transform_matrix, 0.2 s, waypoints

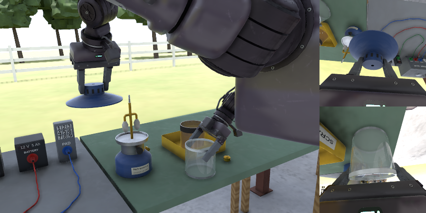R 374 -171 82, 34 62 -71, -87 49 1, 110. L 508 127 341, 45 -17 -88, 36 93 0, 53. Base. Camera -54 536 452, 62 -75 -25, -78 -63 -4
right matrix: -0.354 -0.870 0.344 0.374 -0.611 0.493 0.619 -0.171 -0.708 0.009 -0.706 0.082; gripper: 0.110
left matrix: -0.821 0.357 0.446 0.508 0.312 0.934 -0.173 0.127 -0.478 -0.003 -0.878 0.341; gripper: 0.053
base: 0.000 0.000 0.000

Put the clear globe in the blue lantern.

right matrix: -0.352 -0.870 0.345 0.374 -0.611 0.493 0.619 -0.171 -0.709 0.007 -0.706 0.082; gripper: 0.098
left matrix: -0.821 0.357 0.446 0.509 0.312 0.934 -0.174 0.126 -0.479 -0.003 -0.878 0.341; gripper: 0.047
